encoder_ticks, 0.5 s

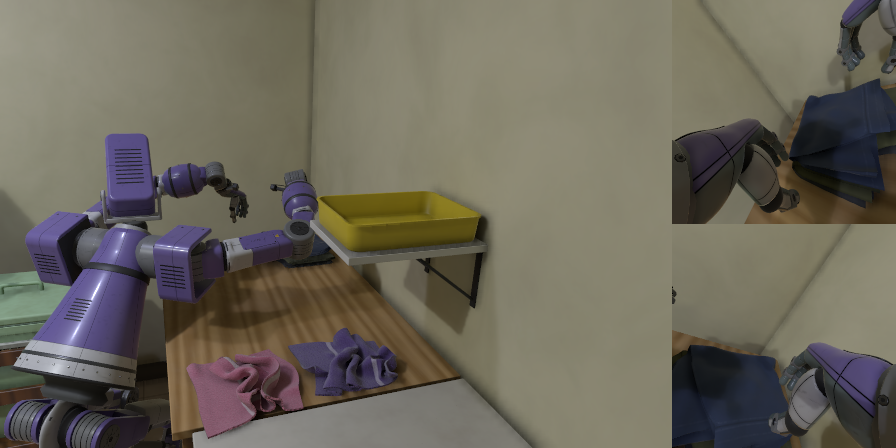R joints 135 57 -70 81 72 -69 21, 692 -332 190, 20 2 -98, 98 5 21, 42, tips 14 18 124, 21 75 125, 4 75 125, -13 76 121. L joints 143 4 -83 70 66 -79 56, 659 -100 170, 8 -1 -100, -98 19 -8, 42, tips 15 -18 124, 21 -75 125, 4 -75 125, -13 -76 122. Torso joints 204. Base. Camera -1043 -819 731, 94 19 -30, 21 -98 4
3581,2694,1256,2971,2869,1264,2288,42,14,18,124,21,75,125,4,75,125,-13,76,121,3679,2096,1106,2844,2798,1153,2690,42,15,-18,124,21,-75,125,4,-75,125,-13,-76,122,204,0,0,2048

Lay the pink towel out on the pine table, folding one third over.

3577,2711,1251,3194,2829,1154,2497,46,15,17,124,21,78,125,4,78,125,-13,78,121,3676,2285,1107,3142,2807,1072,2824,46,15,-16,124,21,-78,125,4,-77,125,-13,-78,122,204,0,0,2048
